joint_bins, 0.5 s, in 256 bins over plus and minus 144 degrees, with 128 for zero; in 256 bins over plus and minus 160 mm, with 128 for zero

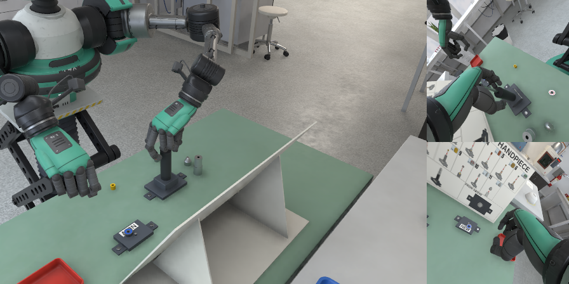R joints 100 70 -83 118 -112 69 -128, 529 -237 152, 3 6 -100, 100 0 3, 9, tips 17 30 107, 18 65 108, 7 43 74, -10 40 66, -22 39 60. L joints 107 32 -98 85 128 -65 -58, 501 13 114, 1 0 -100, 22 98 0, 36, tips 15 -22 124, 24 -73 125, 6 -73 125, -10 -40 66, -21 -39 59. Torso joints 222. Base. Camera 1066 -528 656, -51 66 -55, 76 64 6

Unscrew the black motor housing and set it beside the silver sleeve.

128 128 128 128 128 128 128 25 128 128 128 128 128 128 128 128 128 128 128 128 128 128 128 125 108 130 101 128 94 82 78 128 130 130 128 129 128 128 129 129 128 128 129 128 128 129 128 128 128 128
